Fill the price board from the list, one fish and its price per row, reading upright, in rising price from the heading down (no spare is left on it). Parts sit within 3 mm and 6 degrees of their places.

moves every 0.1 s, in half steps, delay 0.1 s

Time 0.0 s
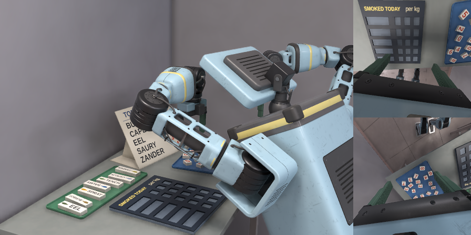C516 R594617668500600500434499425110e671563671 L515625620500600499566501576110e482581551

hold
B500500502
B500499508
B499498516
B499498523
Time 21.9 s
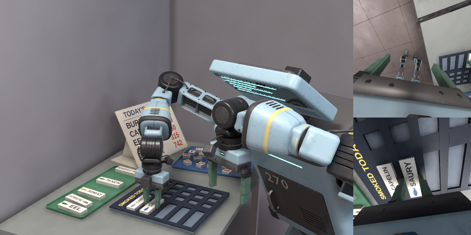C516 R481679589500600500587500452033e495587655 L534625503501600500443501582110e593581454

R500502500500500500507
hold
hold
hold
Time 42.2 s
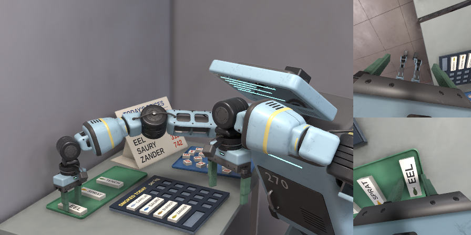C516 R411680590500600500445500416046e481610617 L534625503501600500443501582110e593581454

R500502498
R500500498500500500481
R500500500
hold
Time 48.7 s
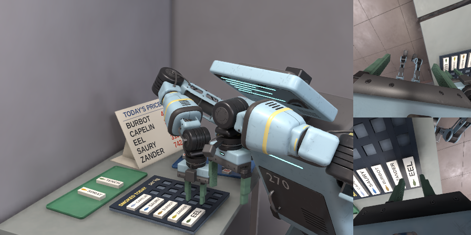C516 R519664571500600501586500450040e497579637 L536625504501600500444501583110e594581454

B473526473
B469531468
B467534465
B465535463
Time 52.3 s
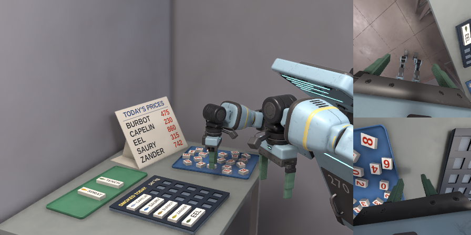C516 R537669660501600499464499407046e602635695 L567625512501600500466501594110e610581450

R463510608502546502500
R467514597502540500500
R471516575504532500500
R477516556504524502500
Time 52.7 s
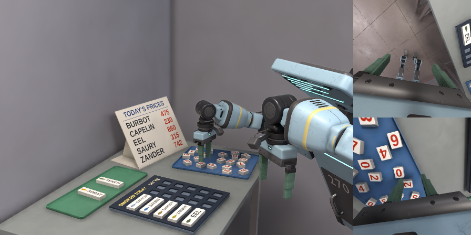C516 R531672681501600499438500422046e603636695 L566625512501600500466501594110e610581450

R484512536502516502500
R492508521500508500500
R495502509
hold
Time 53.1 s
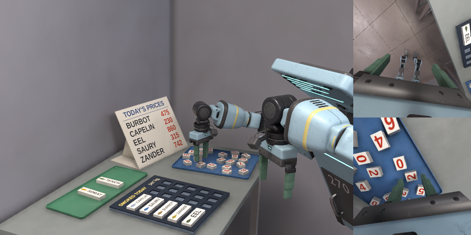C516 R529674686500600499432500427046e603636695 L566625512501600500466501594110e610581450

hold
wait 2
R500514502
R502526502
R502528502
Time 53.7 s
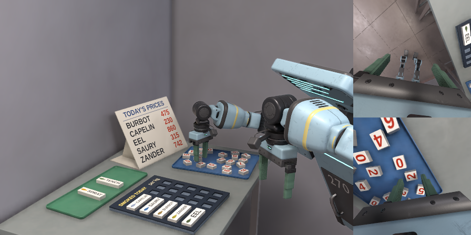C516 R529676686500600500432500427046e603636695 L566625512501600500466501594110e610581450

R500522502
R500516502
R500510500
hold
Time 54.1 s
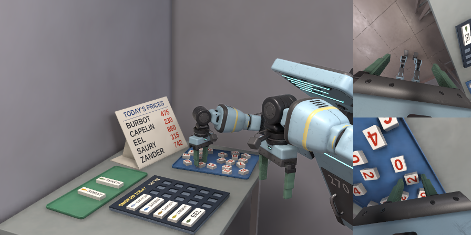C516 R529680687500600500432500427046e604637695 L566625512501600500466501594110e610581450

hold
R500500500500500500481
hold
hold
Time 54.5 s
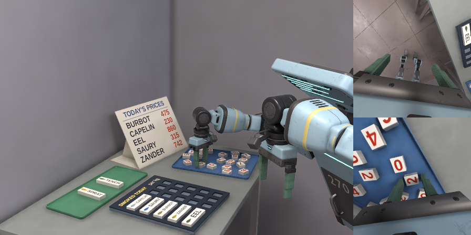C516 R529681687500600500432500427038e604637695 L566625512501600500466501594110e610581450

hold
hold
hold
R500482500
R498462498500498500500
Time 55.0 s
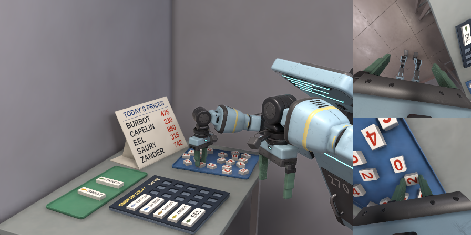C516 R529680687500600500432500427033e604637695 L566625512501600500466501594110e610581450

R492452485500490500500
R481454470500478500500
R466464450500462500500
R452478430500448500500
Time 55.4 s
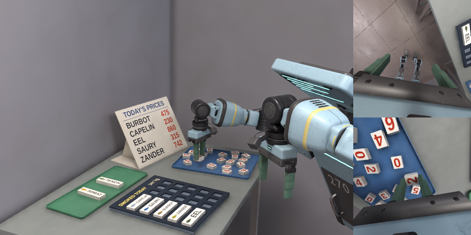C516 R525670680500600500446500416033e598629695 L567625512501600499466501594110e610581450

R441488415500438500500
R434492406500430502500e427386467
R433496402500428502500
R433502398498426500500
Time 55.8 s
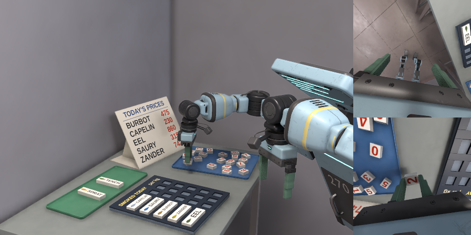C516 R511668661500600501493501400033e583606687 L567625512501600499466501594110e610581450

R431502399498426500500
R431502397498426502500
R431504397500426502500
R433506400500426502500
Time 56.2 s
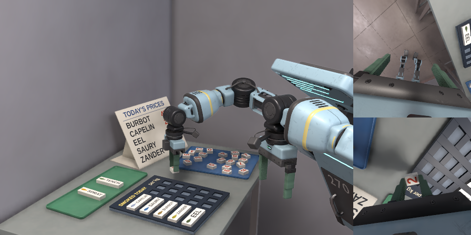C516 R496668639500600500547500412033e564595669 L566625512501600499466501594110e610581450

R438508408498432500500
R445510417498440500500
R457510435500452502500
R469508452500464502500
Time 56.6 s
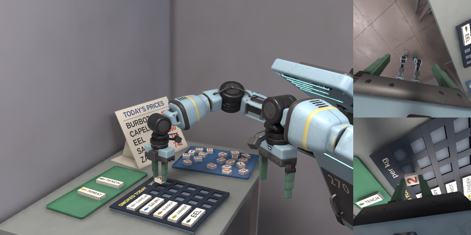C516 R485670623501600500579499438033e554596654 L566625512501600499466501594110e610581450

R479506471500478502500
R488504484500488500500
R495502493500494500500
hold
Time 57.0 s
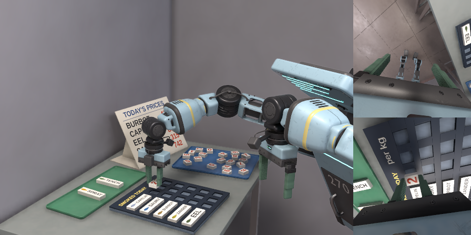C516 R481671617500600500587500451033e550598646 L566625512501600499466501594110e610581450

hold
hold
hold
R500506504
R499512506
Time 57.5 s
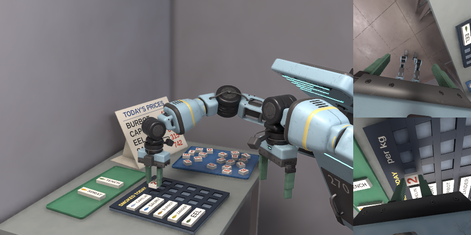C516 R481672617500600500587500451033e550598646 L566625512501600500466501594110e610581450

R499516506
R500518504
R502518504
R502516502
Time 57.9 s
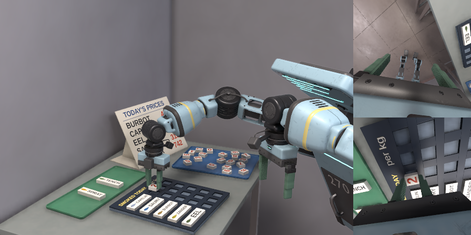C516 R481675618500600500587500451033e550600647 L566625512501600500466501594110e610581450

R500514500
R500514500
R500510500
R500508500
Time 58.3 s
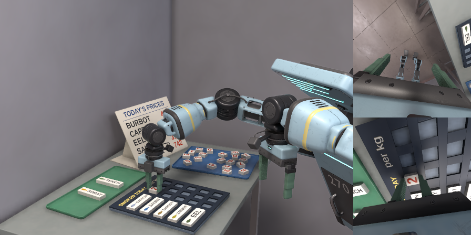C516 R481678619500600500587500451033e549601647 L566625512501600500466501594110e610581450

hold
hold
hold
R500502500500500500510
R500502500500500500507
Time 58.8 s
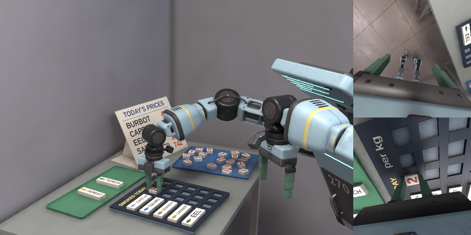C516 R481679619500600500587500451037e549602646 L567625512501600500466501594110e610581450

hold
hold
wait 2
R500484500
R502468502500498500506
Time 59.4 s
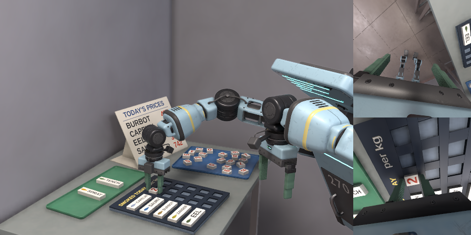C516 R481679619500600500587500451040e549601647 L566625512501600500466501594110e610581450

R509460513500496500500
R517462530500494500500
R528472556500488500500
R537482577500482500500
